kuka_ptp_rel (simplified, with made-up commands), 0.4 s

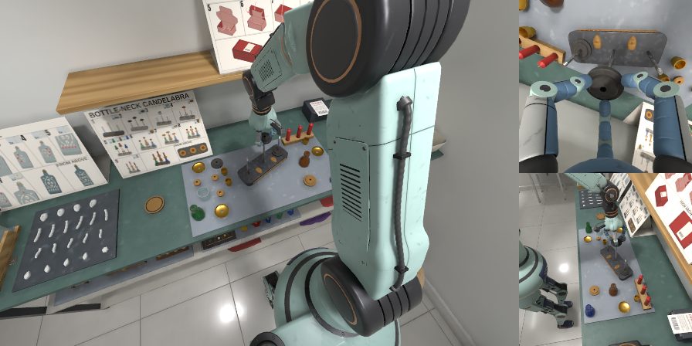R joints -2 23 104 -11 41 -72, 512 -7 214, 13 -11 -98, 15 98 -9, 43, tips 0 -29 145, 27 16 145, -24 13 145. Torso joints 306. Base. Head -20 57. Camera 36 186 746, 51 -19 -84, -35 -94 0

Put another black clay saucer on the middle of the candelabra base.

PTP_REL {A1 0.00, A2 0.73, A3 0.35, A4 -0.24, A5 -1.07, A6 0.31}
GRIP(27.6)
